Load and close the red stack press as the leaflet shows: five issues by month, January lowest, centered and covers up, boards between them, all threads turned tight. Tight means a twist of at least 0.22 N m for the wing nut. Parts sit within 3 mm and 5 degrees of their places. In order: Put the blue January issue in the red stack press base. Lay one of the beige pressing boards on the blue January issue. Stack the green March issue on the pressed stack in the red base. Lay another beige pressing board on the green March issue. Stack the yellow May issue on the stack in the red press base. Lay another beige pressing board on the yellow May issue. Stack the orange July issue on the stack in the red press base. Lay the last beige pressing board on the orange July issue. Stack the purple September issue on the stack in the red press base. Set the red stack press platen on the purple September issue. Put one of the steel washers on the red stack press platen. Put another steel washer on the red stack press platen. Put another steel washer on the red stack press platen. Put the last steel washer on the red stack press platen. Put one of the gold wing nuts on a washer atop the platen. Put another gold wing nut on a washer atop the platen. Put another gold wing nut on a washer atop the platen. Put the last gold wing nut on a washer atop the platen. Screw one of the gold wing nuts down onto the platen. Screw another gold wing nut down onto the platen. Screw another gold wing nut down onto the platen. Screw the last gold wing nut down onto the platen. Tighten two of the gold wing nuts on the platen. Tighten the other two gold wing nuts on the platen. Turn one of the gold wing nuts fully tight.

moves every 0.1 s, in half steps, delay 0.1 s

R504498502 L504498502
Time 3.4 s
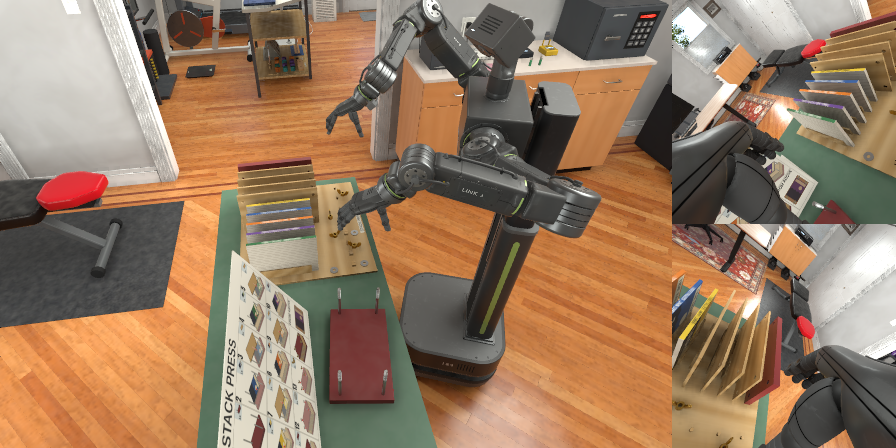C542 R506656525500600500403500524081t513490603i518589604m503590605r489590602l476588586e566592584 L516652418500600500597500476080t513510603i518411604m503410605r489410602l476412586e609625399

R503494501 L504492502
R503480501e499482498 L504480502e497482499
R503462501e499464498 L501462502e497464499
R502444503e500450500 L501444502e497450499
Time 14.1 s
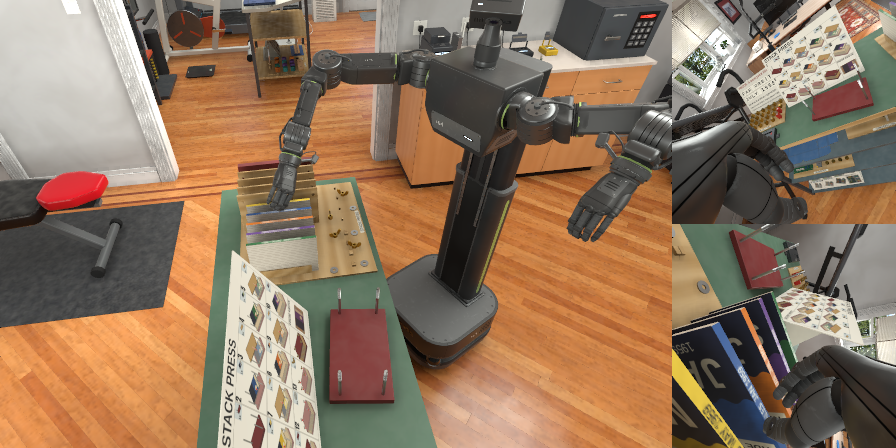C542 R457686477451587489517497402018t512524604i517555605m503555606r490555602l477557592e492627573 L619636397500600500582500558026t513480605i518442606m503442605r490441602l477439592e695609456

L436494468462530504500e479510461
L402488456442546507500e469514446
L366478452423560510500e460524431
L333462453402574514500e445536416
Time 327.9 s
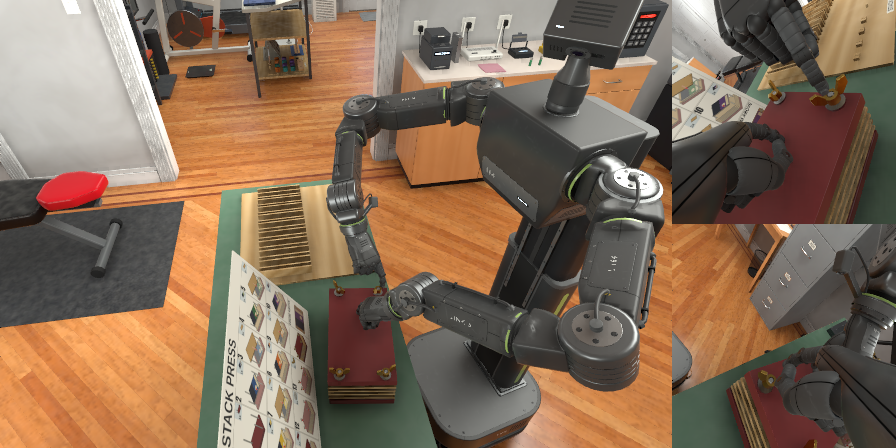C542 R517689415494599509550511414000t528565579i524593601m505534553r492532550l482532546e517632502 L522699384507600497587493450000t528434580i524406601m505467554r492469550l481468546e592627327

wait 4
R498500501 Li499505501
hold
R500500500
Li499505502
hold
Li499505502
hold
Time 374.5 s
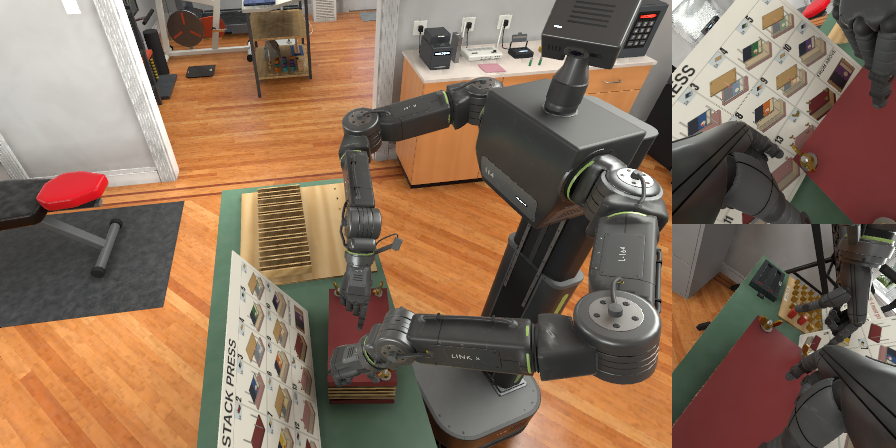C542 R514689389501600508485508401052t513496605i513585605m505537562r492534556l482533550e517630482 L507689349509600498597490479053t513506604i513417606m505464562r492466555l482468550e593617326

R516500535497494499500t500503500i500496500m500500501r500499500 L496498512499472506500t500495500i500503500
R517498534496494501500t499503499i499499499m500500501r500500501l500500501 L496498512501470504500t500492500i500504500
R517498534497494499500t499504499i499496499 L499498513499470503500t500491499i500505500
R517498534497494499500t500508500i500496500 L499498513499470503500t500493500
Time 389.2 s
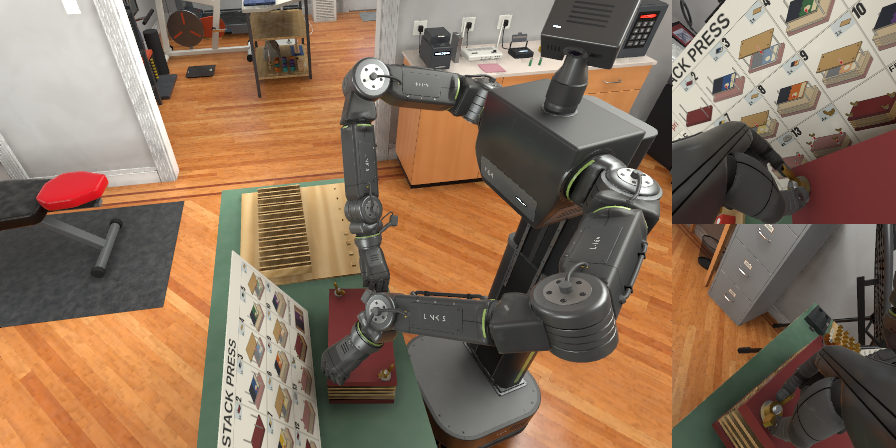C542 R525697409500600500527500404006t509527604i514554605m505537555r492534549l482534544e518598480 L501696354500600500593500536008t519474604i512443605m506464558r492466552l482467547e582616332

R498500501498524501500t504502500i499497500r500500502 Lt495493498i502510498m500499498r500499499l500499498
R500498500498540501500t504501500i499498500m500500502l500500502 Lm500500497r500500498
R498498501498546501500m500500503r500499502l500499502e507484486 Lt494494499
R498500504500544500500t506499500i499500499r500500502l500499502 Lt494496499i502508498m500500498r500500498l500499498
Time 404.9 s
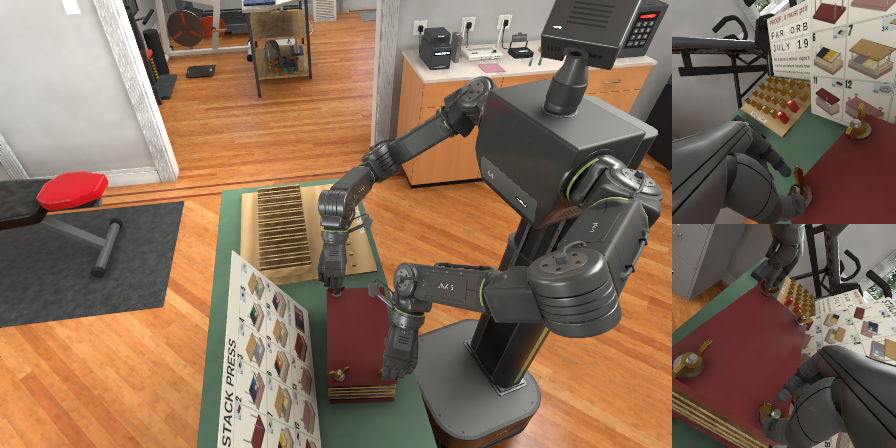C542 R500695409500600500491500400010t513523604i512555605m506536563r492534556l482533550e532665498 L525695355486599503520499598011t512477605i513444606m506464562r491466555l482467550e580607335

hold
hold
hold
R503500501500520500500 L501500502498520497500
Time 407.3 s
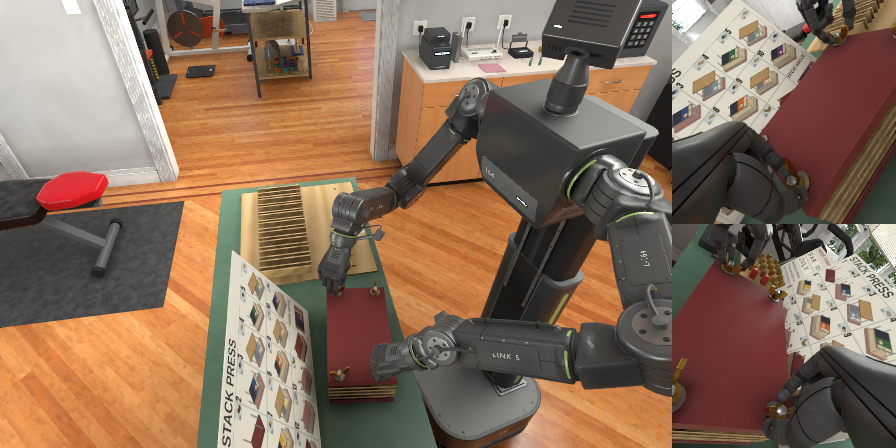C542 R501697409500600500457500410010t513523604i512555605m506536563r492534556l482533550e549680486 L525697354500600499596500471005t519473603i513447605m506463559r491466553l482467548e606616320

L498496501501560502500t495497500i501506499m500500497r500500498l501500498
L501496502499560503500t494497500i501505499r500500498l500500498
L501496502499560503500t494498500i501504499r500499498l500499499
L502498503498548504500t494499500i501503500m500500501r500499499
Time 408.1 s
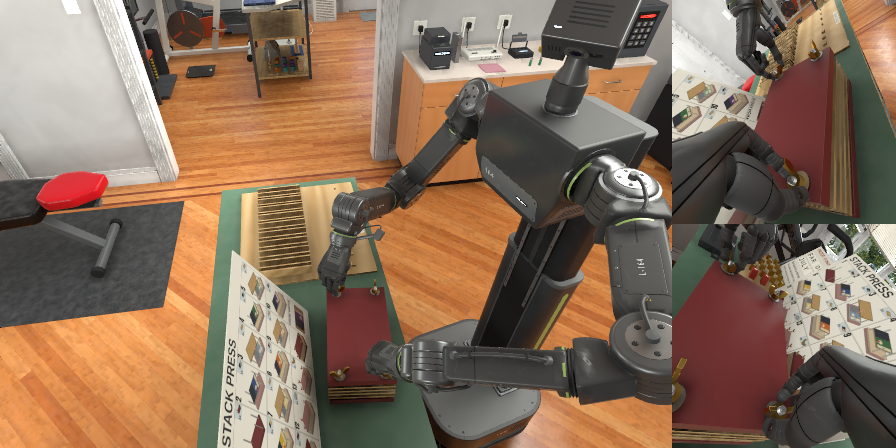C542 R500697409500600500457500410010t513523604i512555605m506536563r492534556l482533550e549680486 L524697354497600498565501424006t519474604i513445606m506463558r492465551l482466547e605623321

L502498503498522504500
L502498503498522504500r500500502
L502498503498520504500m500500501l501500501
L502498503498520504500r500500501
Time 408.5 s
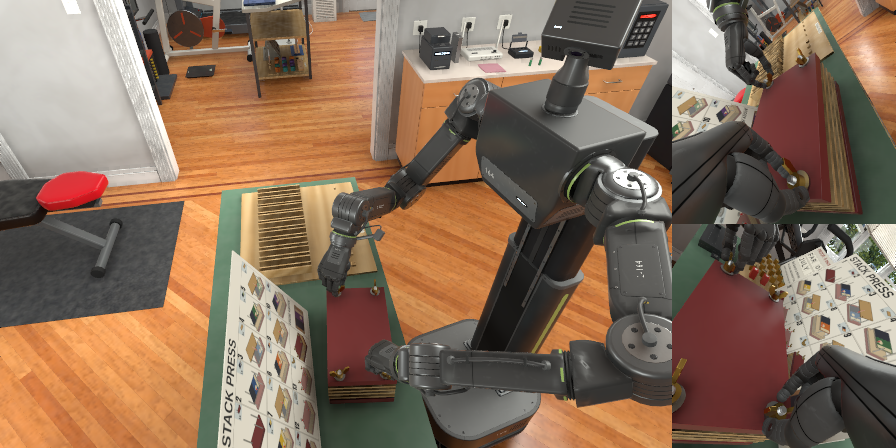C542 R501697409500600500457500410010t513523604i512555605m506536563r492534556l482533550e549680486 L524697354494600497556501417007t519474604i512445605m505464560r492466553l482467548e605624321

L502498503498520504500m500500501
L504498502498522504500
L504496502498522504500
L504498502498520504500
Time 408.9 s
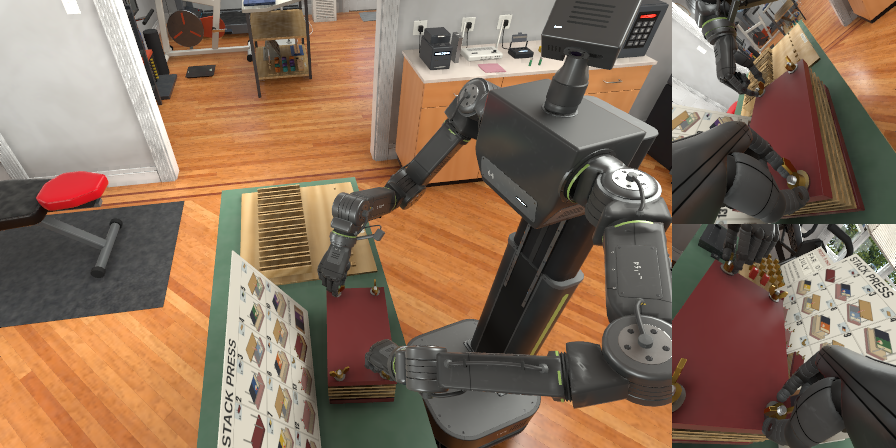C542 R500697409500600500457500410010t513523604i512555605m506536563r492534556l482533550e549680486 L524697354492600497545501411007t519474604i512444605m505464561r492466554l482467549e604626321

L504498502498520504500
L502498503498520504500
L504498502498522504500t494503500l500500501
L504498502498522504500e484500505
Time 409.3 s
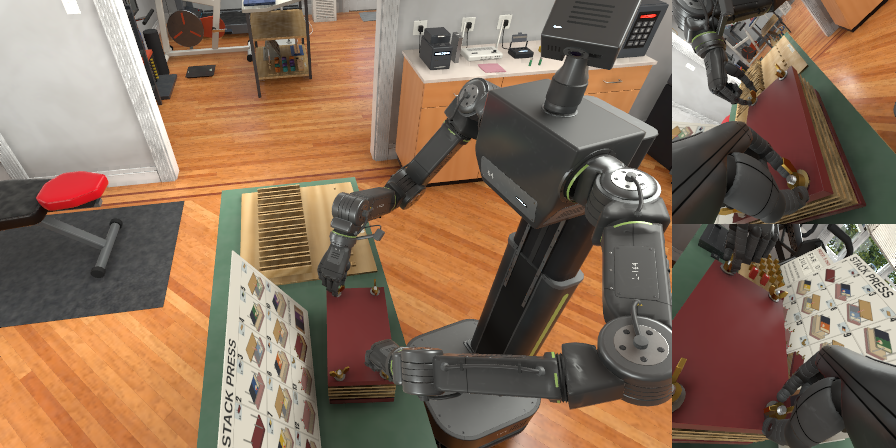C542 R500697409500600500457500410010t513523604i512555605m506536563r492534556l482533550e549680486 L524697354489599497535501406007t519474604i512444605m505464561r492466554l483467549e603627322

L504498502497524507500
L505498504498534508500t495500500i501504499
L505498504497544509500t495497500i501506499m500500498r500500499l500500498
L504498502498544508500i501507499m500500497r500500498
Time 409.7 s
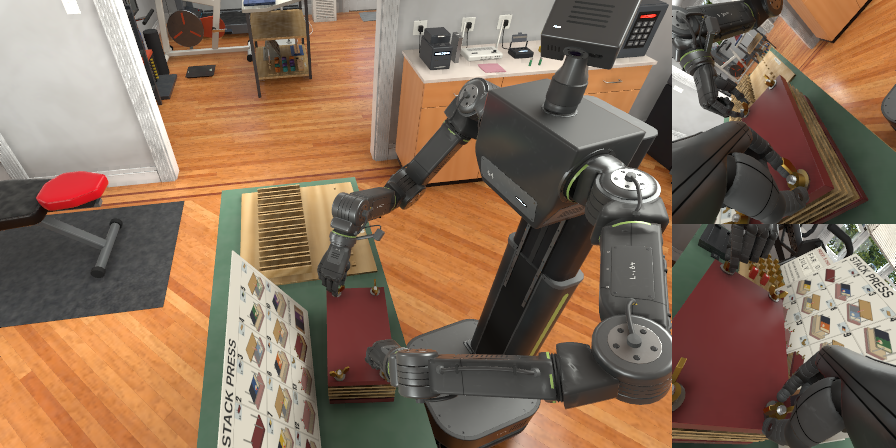C542 R500697409500600500457500410010t513523604i512555605m506536563r492534556l482533550e549680486 L524697354485599498519501402007t518474604i512444605m505464561r492466554l482467550e602627322

L507498503500536507500t495496499i501507499
L506498501499526506500t495495499i501509499m500500497r500500498l501500498
L506498501499522506500t495497499i501507499r500500498
L506498501499522503500t495498500i501506499m500500499r500499498l500499499
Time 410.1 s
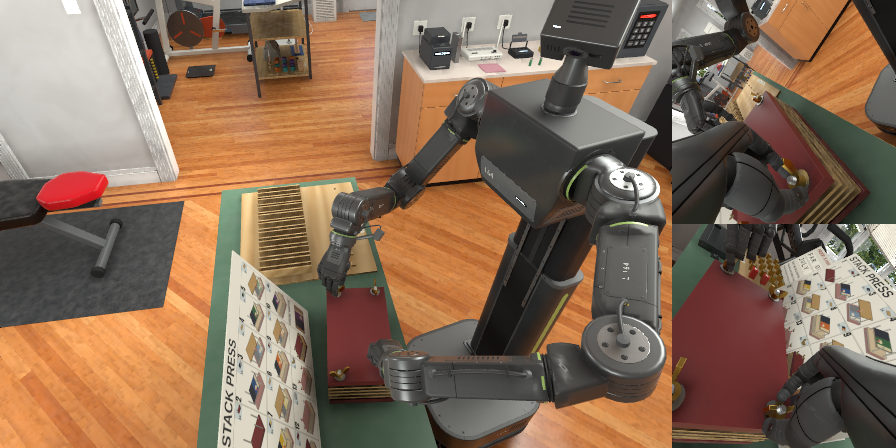C542 R500697409501600500457500410010t513523604i512555605m506536563r492534556l482533550e549680486 L524697355481598501500501400006t518473604i512445606m505463557r492466552l482467547e599629324

L506500501499520503500t495499500i501505499m500500501r500499500
L504500499499514503500i501504499m500500502r500500501l500500501
Lm500500502r500500502
Lt495501500i500501500m500500502l500501502
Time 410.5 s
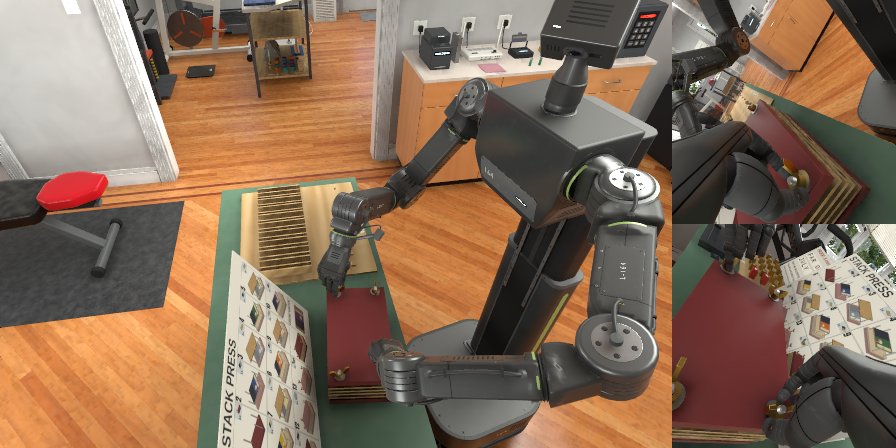C542 R500697409501600500457500410010t513523604i512555605m506536563r492534556l482533550e549680486 L524697355479598503490501401007t518474605i512445606m505464558r492466552l482467547e598630325

Lt495502500m500500502r500500502
Li501501500
hold
L507500500498508501500m500500501
L507500500497520499500r500500501
L509500499497524499500l501500501
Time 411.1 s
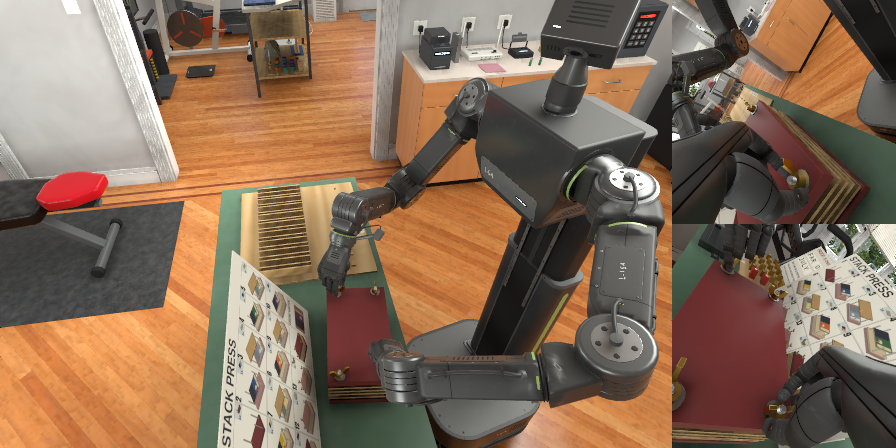C542 R500697409501600500457500410010t513523604i512555605m506536563r492534556l482533550e549680486 L524697355479598503488501401008t518474604i512444606m505464560r492466554l482467549e597630325

L507500500497518499500
hold
hold
hold
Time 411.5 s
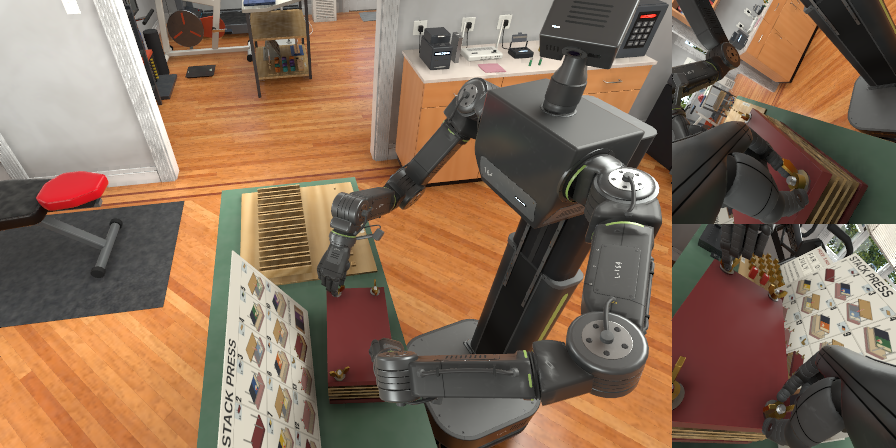C542 R500697409501600500457500410010t513523604i512555605m506536563r492534556l482533550e549680486 L524697355480598504478500402008t517475605i512444606m505464561r492466555l483467549e595630326

L509500499498512501500m500500501e489496505
L511500498498520501500e486496507
L509500499500518500500
L509500499
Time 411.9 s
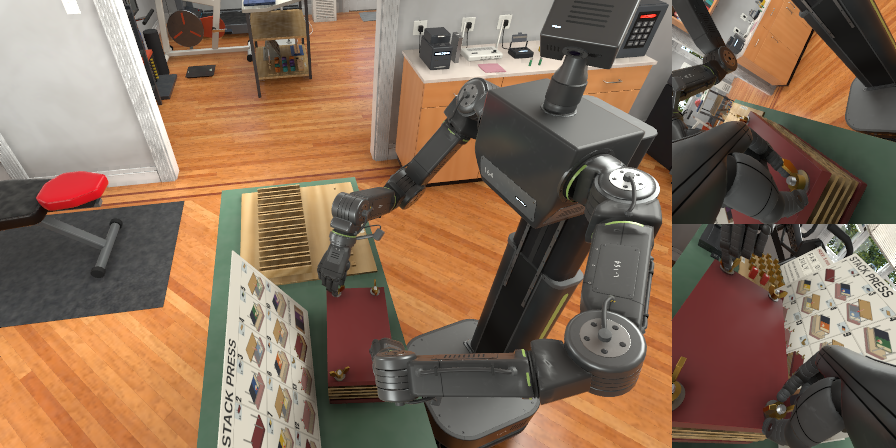C542 R500697409501600500457500410010t513523604i512555605m506536563r492534556l482533550e549680486 L524697355480598505474500404009t516475605i512444606m505464561r492466555l483467549e594629326

hold
hold
L509500499498512501500
L511502498498520501500
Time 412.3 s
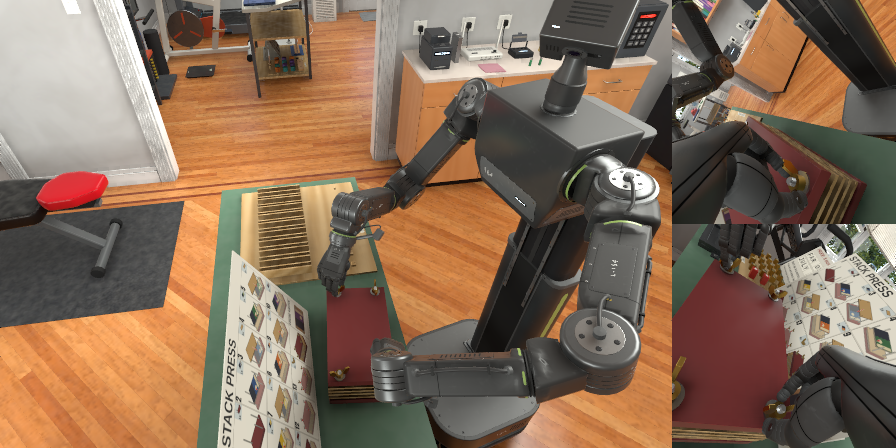C542 R500697409501600500457500410010t513523604i512555605m506536563r492534556l482533550e549680486 L524697355480598506470500405009t515476605i512444606m505464562r492466555l483467549e593629327

L511502498498518501500
hold
hold
hold
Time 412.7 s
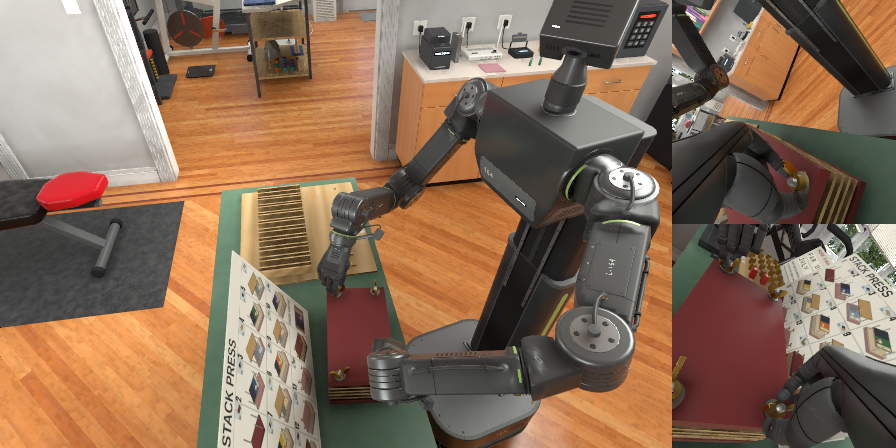C542 R500697409501600500457500410011t513523604i512556605m506536563r492534556l482533550e549680486 L524696355480598508462500407010t516476605i512444606m505464562r492466555l483467549e592630328

R504496499498492501500t500499500i500501500e486492507 L509498496i501501499
R504496499499480503500t500498500i500502500e472480519 L509490496t497500500
R504492499499466503500e452466529 L508480497499490498500t497502500i501500500
R504484499500458500500e441452531 L507472500499472496500m500500501r500500501l500500501
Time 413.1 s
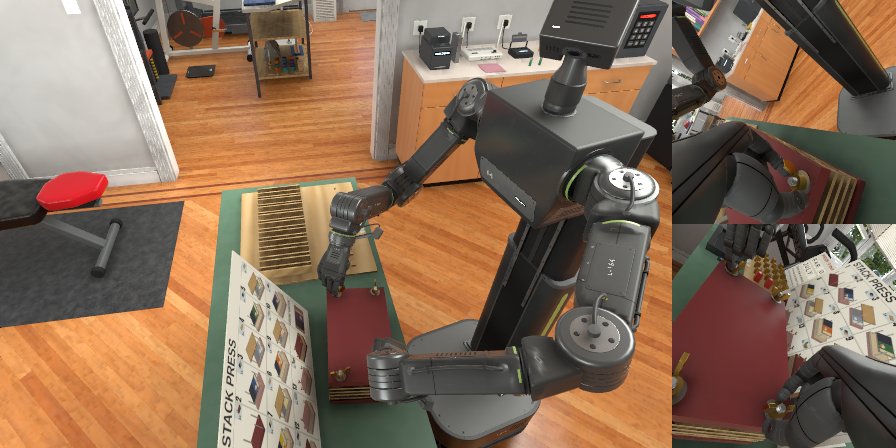C542 R500697409500600500463500407012t513522604i513557605m506536563r492534556l482533550e548679488 L525696354481598508462500407010t516476605i512442605m505464562r492466555l483467549e592629327

R505472504500460500500e440448529 L507470503500446493500t497502500
R504462509500466500500t500501500i500499500e445450526 L505476504500426488500t498500499i501504499
R503462515500474500500t501505499i501494499m500500499r500500499l500500499e458458523 L503482505501412487500i500503499
R501466516499482498500t500502500i500498500r500500499l501500500e468468521 L499486506501406487500t500499500
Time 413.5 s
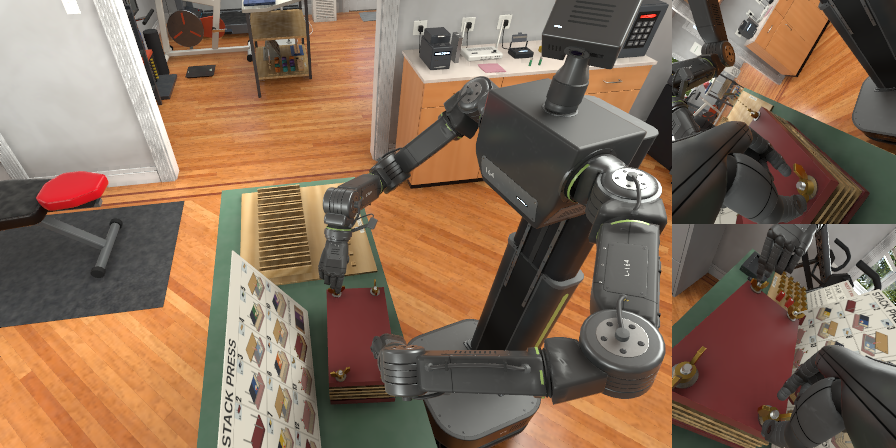C542 R501692409499600500484500401013t513522604i513557605m506536563r492534556l482533550e538672494 L526692354484599501494500400011t513478604i513444605m505464563r492466556l482467550e597627324

R502478513499490498500t500504499i500496499e483480514 L499488506504402488500
Rt500499500i500502500r500500501 L500490507505402490500
Rm500500501 L502492506506402491500e535468487
Rt500498501 L502494506507402493500e525462491
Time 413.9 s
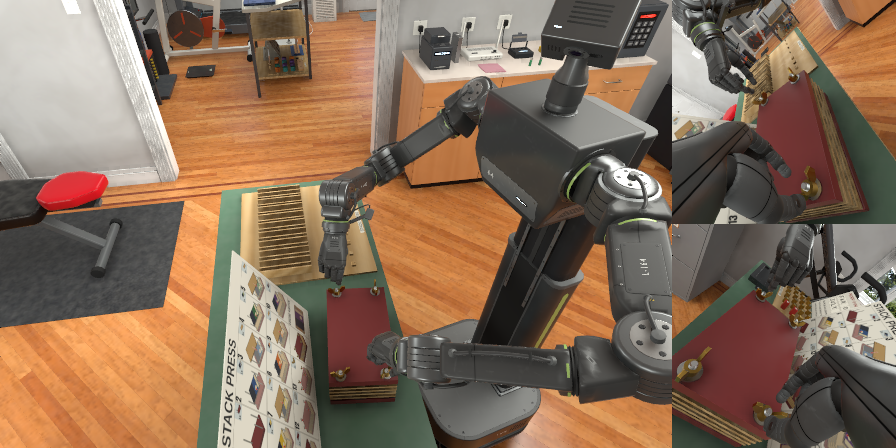C542 R501689411500600500490500400008t513525604i513554605m506536562r492534555l483533550e535668497 L525690355493600495550499413010t513477605i513445605m506464563r492466556l482467550e605623321

L502496506508402495500
L502496506509402496500
L501498509509402496500
L500496507506402498500
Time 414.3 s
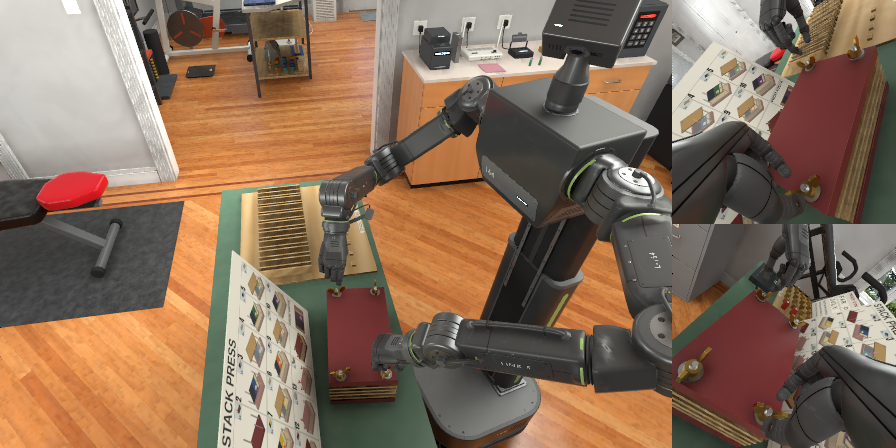C542 R501689411500600500490500400011t513523605i513556605m506536563r492534556l483533550e535667497 L526690355500600497589499455010t513477605i513445605m506464563r492466556l482467550e609616319

L499496506503400501500
L499496503501400502500e480524506
L499496503499398503500
L499496503499400503500
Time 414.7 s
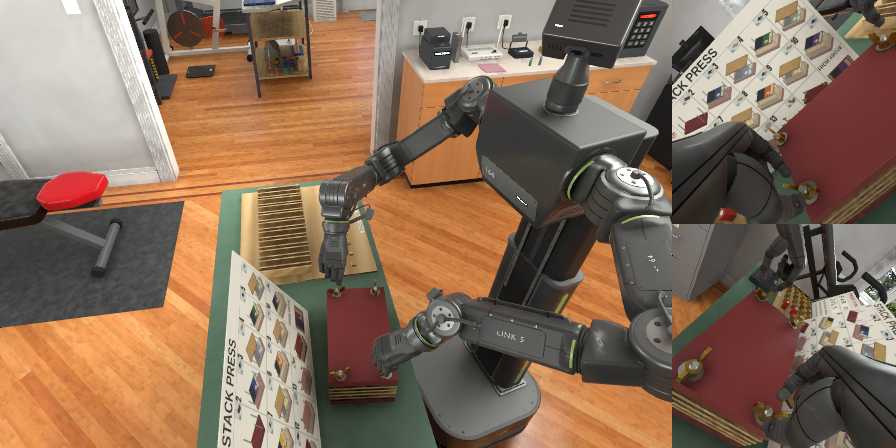C542 R501689411500600500490500400011t513523605i513556605m506536563r492534556l483533550e535667497 L526690356502600501599498512010t513477605i513445605m506464563r492466556l482467550e609619319

L499498503501400504500e444522520
L502498503503400508500e434512527
L503500505505400511500e426484529
Re500500500 L504500507507402514500e414448540
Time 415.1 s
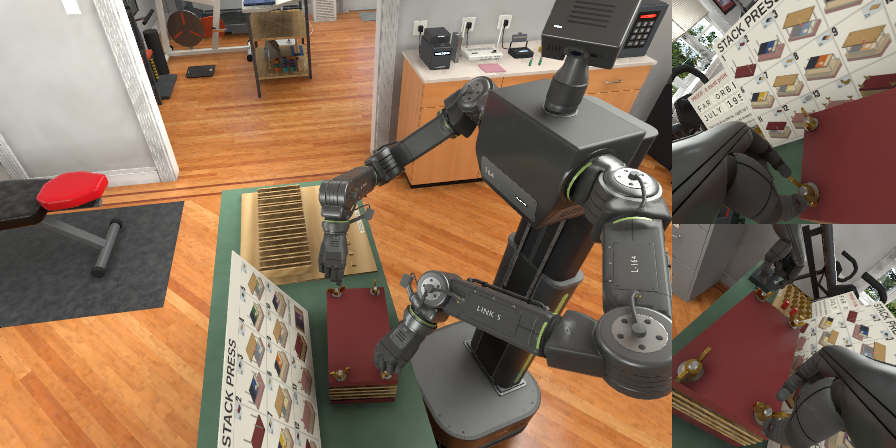C542 R501689411500600500490500400011t513523605i513556605m506536563r492534556l483533550e535667497 L526690356497600503576500565010t513477605i513445605m506464563r492466556l482467550e601622322

L505498504507404514500e402418555
L506496501507408514500e404406565
L503494498505422511500e422424560
L503494498503440508500e443452549
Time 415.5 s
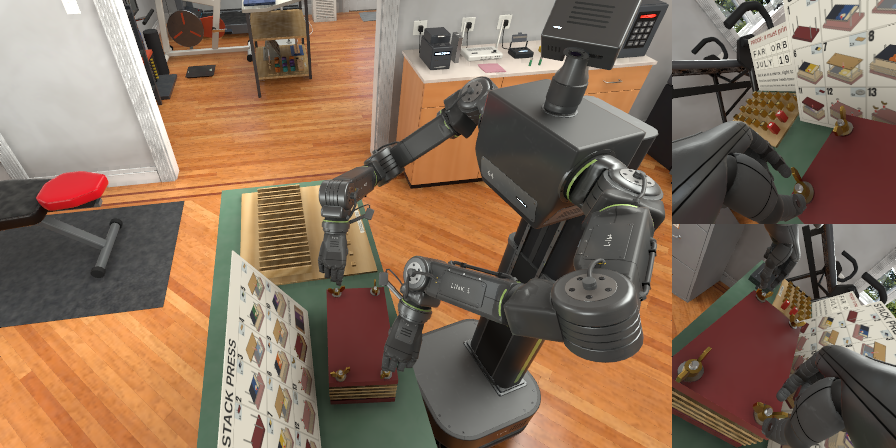C542 R501689411500600500490500400011t513523605i513556605m506536563r492534556l483533550e534668497 L526690357486599504531500595010t513477605i513445605m506464563r492466556l482467550e587611330

L503496498501464504500
hold
hold
L503498501499498498500
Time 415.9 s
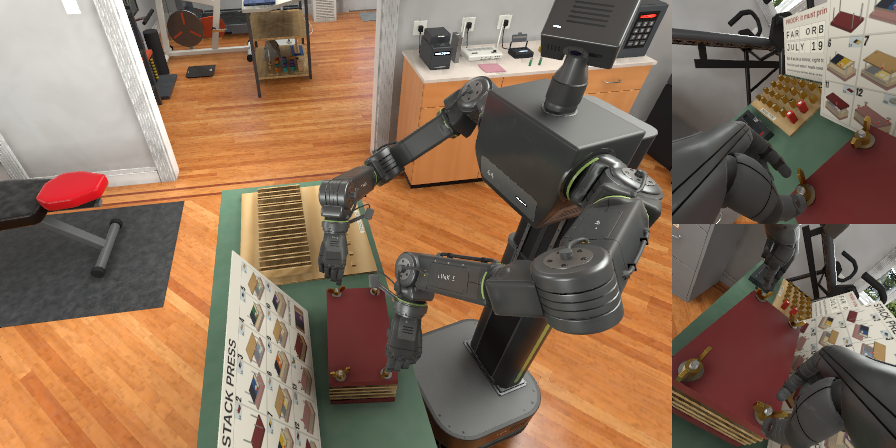C542 R501689411500600500490500400011t513523605i513556605m506536563r492534556l483533550e535667497 L526690357482598502510500599010t513477605i513445605m506464563r492466556l482467550e580605335

hold
hold
hold
R500500500500514500500e498496504 L502508499500498500500
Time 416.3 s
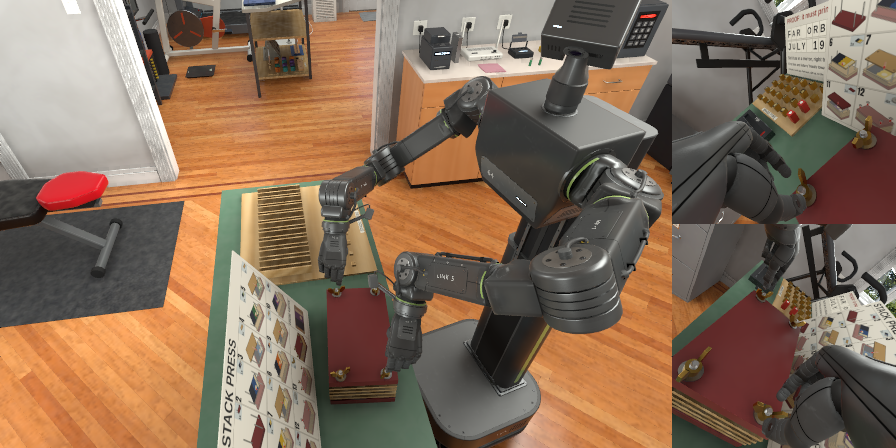C542 R501689411500600500490500400011t513523605i513556605m506536563r492534556l483533550e535667497 L526690357483599501510500600010t513477605i513445605m506464563r492466556l482467550e580605336

R498504497500528500500 L499518496
R497506492498544501500e538542470 L499526496
R497508495498544501500e559560452 L499530496500498500500
R499506498500530500500e551548457 L502522499
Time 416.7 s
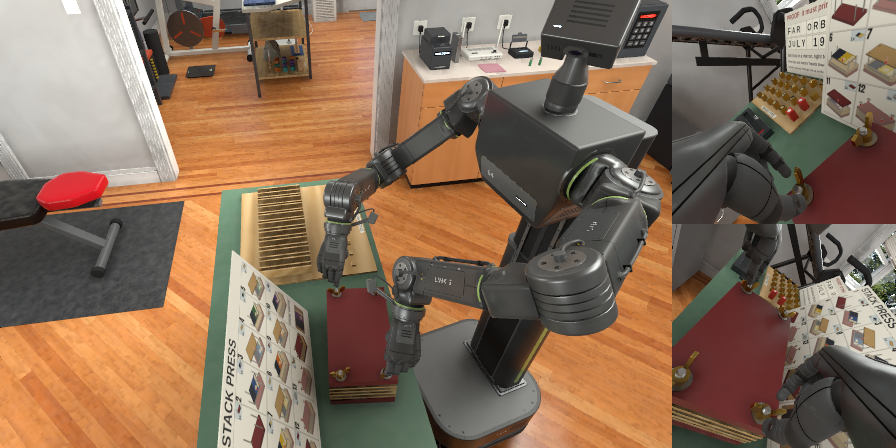C542 R500690410500600499474499403011t513523605i513556605m506536563r492534556l483533550e536669496 L525693356483599501509500600010t513477605i513445605m506464563r492466556l482467550e579607336

hold
R499500503500506500500
hold
hold
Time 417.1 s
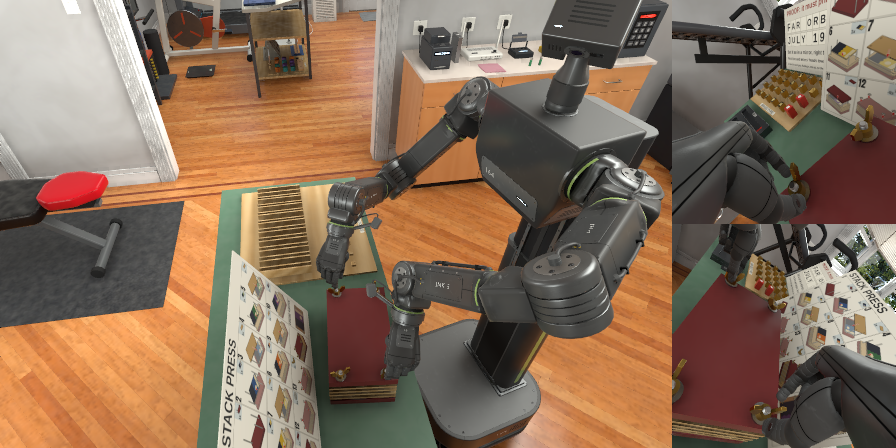C542 R500691410500600500464500407011t513523605i513556605m506536563r492534556l483533550e542675491 L525695356483599501508500600010t513477605i513445605m506464563r492466556l482467550e578608336

hold
R501510497t500499500i500501500 Lt500502500i500498501
R499520496t500498500i500502500 L500496500
R498518494501502502500 L501484504i500498500
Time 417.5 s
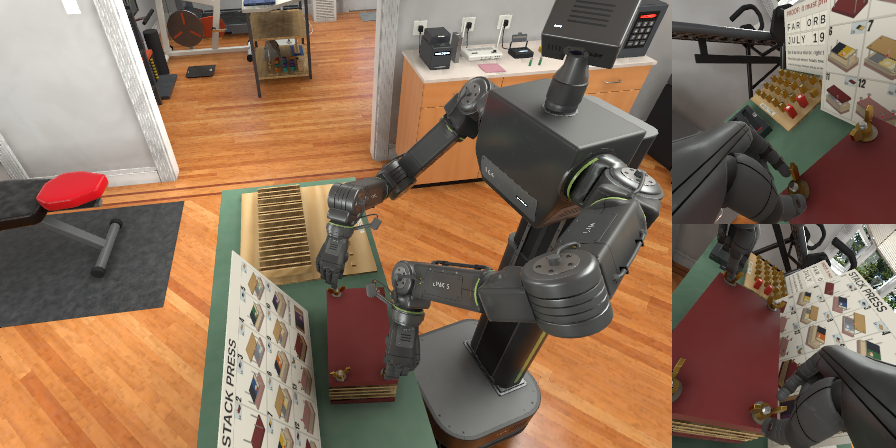C542 R500691410500600500464500407011t513523605i513556605m506536563r492534556l483533550e543675491 L525695356483599501508500600011t513478605i513443606m506464563r492466556l482467550e578608336

R498506497501506502500t499500500i499500500e509508485 L501472509t500499500i500502500e497472507
R499498498498510501500t500501500e516512480 L503466515e494462513
L504468517i500502500e493462514
L503478512e495476510
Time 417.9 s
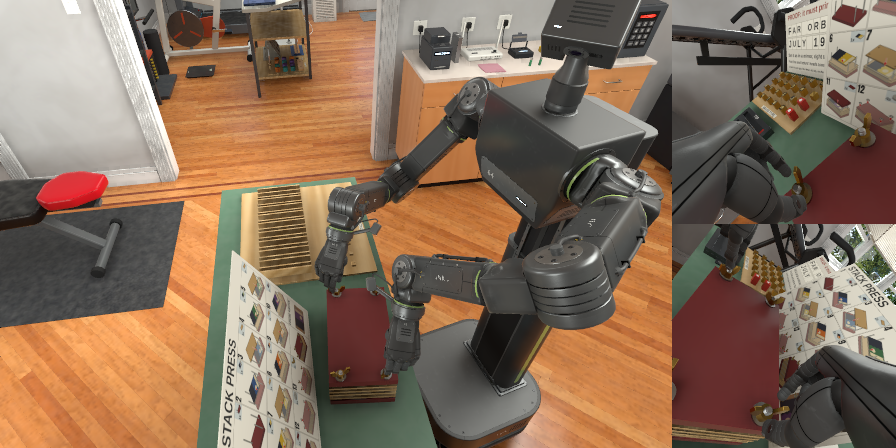C542 R499693409500600499461499408012t512522605i512557605m506536563r492534556l483533550e544677489 L525691357483599501508500600011t513478605i513444606m506464563r492466556l482467550e578605337

Le495486508
hold
hold
hold
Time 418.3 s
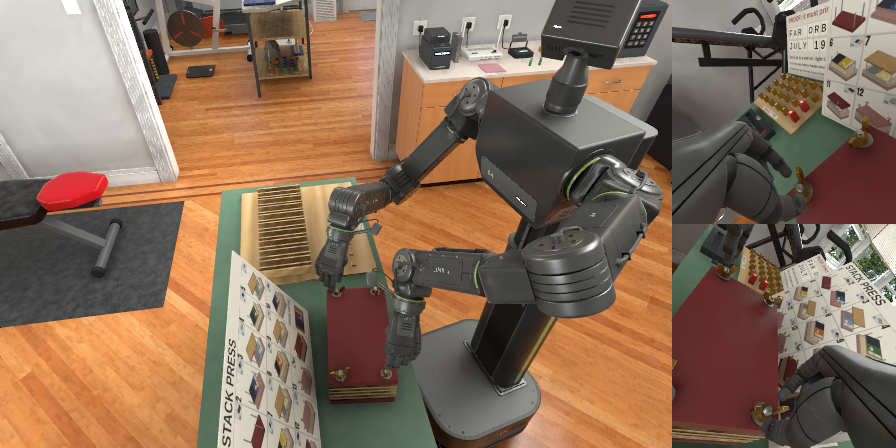C542 R499693409499600499460499409012t513523605i512557605m506536563r492534556l483533550e545678488 L525689358483599501508500600010t513477605i513445606m506464563r492466556l482467550e577601339

hold
R501500502500502500500t500502500i500499500r500500499 L501506497
Rt500507499i501494499m500500498r500500498l500500499 L500514493501502502500
Rt500502500i500499500m499500500r500500499l499500500 L500514493
Rt500499500
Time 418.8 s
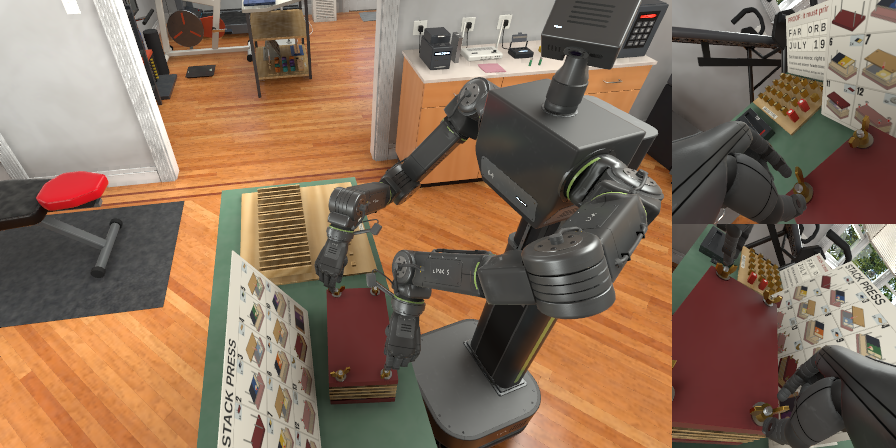C542 R499693409500600499459499409009t513525604i513555605m506536562r492534555l483533550e545678488 L525690357483599501508500600010t513477605i513445606m506464563r492466556l482467550e577602339

Rm500500501r500500501l500500501 L502502499500500500500
Rt500497500
Rl501500500
hold
R501500502t500498500i500502500 L503502501t500501500i500498500
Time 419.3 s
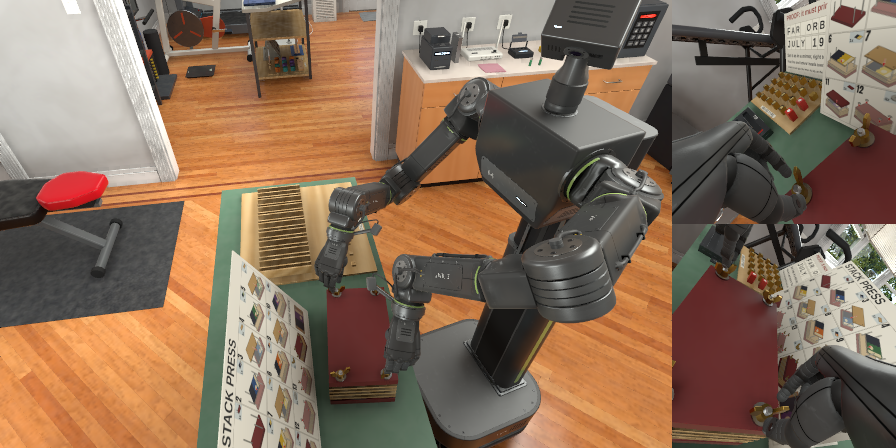C542 R499693409500600499459499409010t512523604i513555605m505536563r492534556l482533550e545678488 L525692357483598502509500600010t513477605i513445606m506464563r492466556l482467550e578603338

R503504501 L502512499
R501502502t500499500i500501500 L502514496499502498500t500502500
R500496500 L502504496499506498500
L502496499499508498500
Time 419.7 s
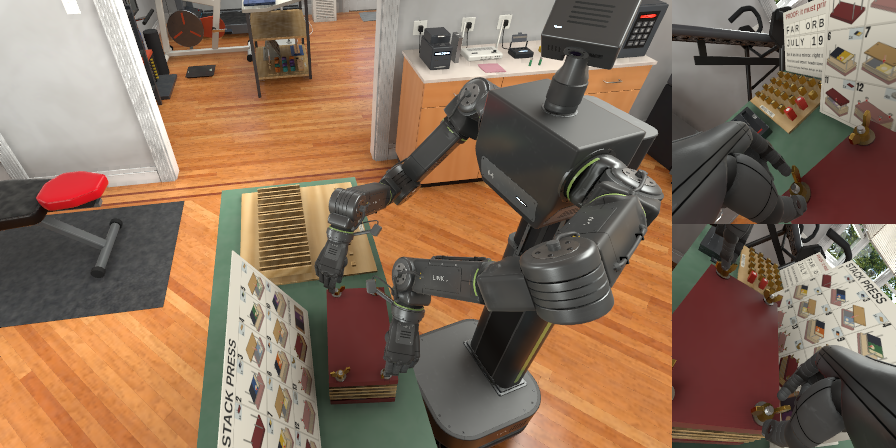C542 R499694409500600499459499409012t512522604i513557605m505536563r492534556l482533550e546678488 L525693356483599502509500600013t513479605i513443606m505464563r492466556l482467550e577604338

hold
hold
hold
R502488503497496507500t500501500i500499500 L502504499498496501500t500498500i500502500
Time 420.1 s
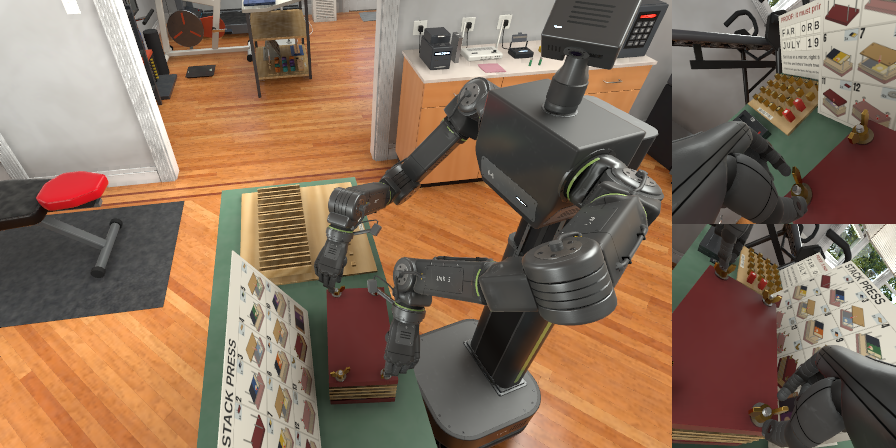C542 R499693409500600499459499409012t512522604i513557605m505536563r492534556l482533550e545678488 L525693356484599502512500599013t513479605i513443606m505464563r492466556l482467550e578603338

R505474504493492514500t501505499i501496499m500500499r500500499e493494519 L502512499499492503500t500493499i500506499m500500499r500500499l500500499
R505460504487488520500t500501500i500499500m499500500r499500500e493494529 L503520501t500499500i500501500m500499500r500501500l500500499
R505448504483484525500t500503500i500498500r500500499 L502524503t500499500l500499500
R506434506480478532500t500506499i500495499m500500498r500500498l500500498 Li500499500l500500501
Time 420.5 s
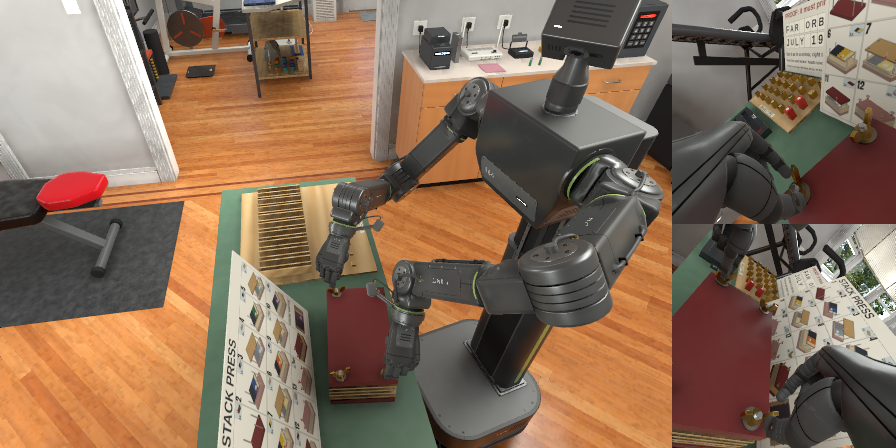C542 R499689409491599494464492407009t513524604i513555605m505536562r491534555l482533550e545677491 L525695355483599501509500600009t513476604i513445605m506463562r492466555l482467550e577605338

R506420506476474540500t500499500i500501500m501500500r501500500l500501500 L501508502
R509410506473472546500r500500501l500500501e505504530
R507408507471472547500m500500501l500500501
R507416507474474544500
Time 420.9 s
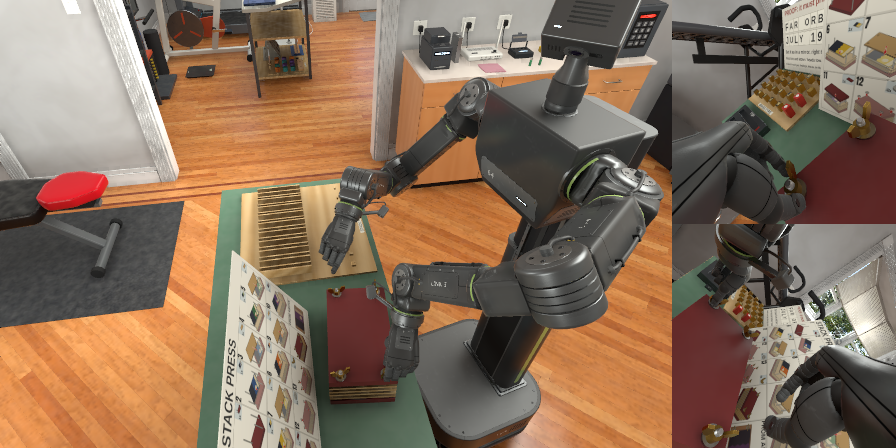C542 R499675409470593478482472406009t513524604i513555605m506536562r492534555l482533550e545677497 L525697356483599501509500600011t513477605i513444605m506463563r492467556l482467551e576606338

R504430507478478536500
R504456502486484523500 Li500501500
R501478502493492512500
hold
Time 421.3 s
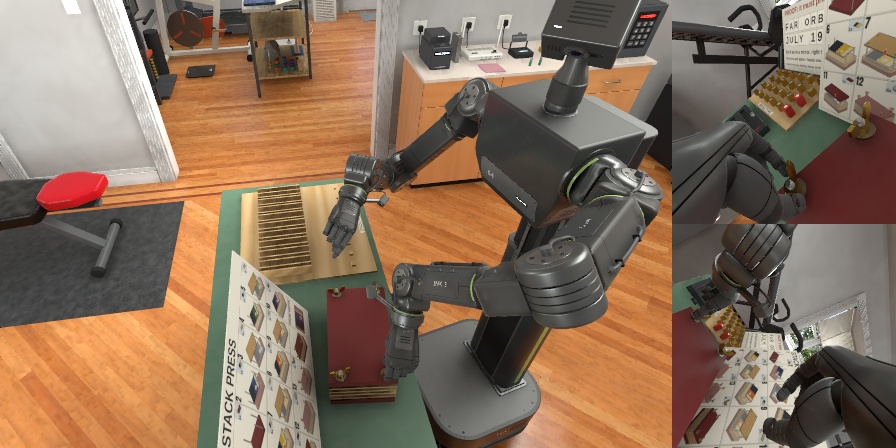C542 R499664409456582464501460408010t513523604i513556605m505536562r492534555l482533550e545677501 L525697356483598501509500600011t513477605i513444605m506463563r492467556l482467551e576607338

Li500502500
hold
hold
L501500502499520496500i500502499
L499500503499540491500
